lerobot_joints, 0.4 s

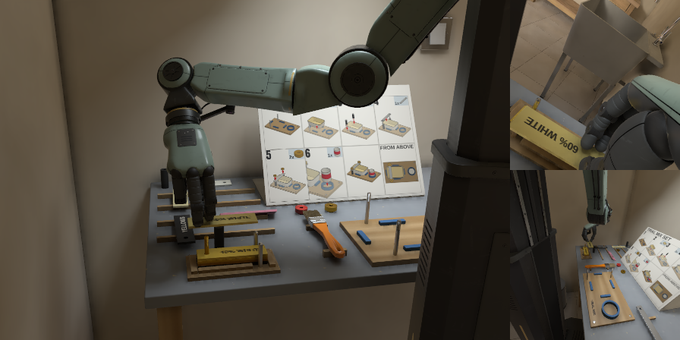R joints -84 29 64 36 -109 -106, 28 498 101, -1 -6 -100, -95 -30 3, 12, tips 19 40 148, 30 65 148, 8 77 152, -14 51 67. Torso joints 824. Base. Camera -764 297 472, 93 12 -33, 13 -99 1
{"j1.pos": -83.8, "j2.pos": 28.5, "j3.pos": 63.8, "j4.pos": 35.7, "j5.pos": -108.5, "j6.pos": -105.7, "grip.pos": 10, "thumb_x.pos": 18.8, "thumb_y.pos": 39.8, "thumb_z.pos": 148.2, "index_x.pos": 29.9, "index_y.pos": 65.3, "index_z.pos": 148.0, "middle_x.pos": 7.8, "middle_y.pos": 76.6, "middle_z.pos": 151.6, "ring_x.pos": -13.5, "ring_y.pos": 51.5, "ring_z.pos": 67.3, "t1.pos": 824.1, "forward.pos": 0.0, "left.pos": 0.0, "turn_left.pos": 0.0}

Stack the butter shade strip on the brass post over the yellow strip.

{"j1.pos": -85.7, "j2.pos": 25.9, "j3.pos": 66.2, "j4.pos": 37.4, "j5.pos": -108.6, "j6.pos": -103.3, "grip.pos": 0, "thumb_x.pos": 20.2, "thumb_y.pos": 50.8, "thumb_z.pos": 145.1, "index_x.pos": 29.9, "index_y.pos": 65.1, "index_z.pos": 147.9, "middle_x.pos": 7.4, "middle_y.pos": 67.2, "middle_z.pos": 147.9, "ring_x.pos": -13.5, "ring_y.pos": 50.7, "ring_z.pos": 67.9, "t1.pos": 824.1, "forward.pos": -0.2, "left.pos": 0.0, "turn_left.pos": 0.0}
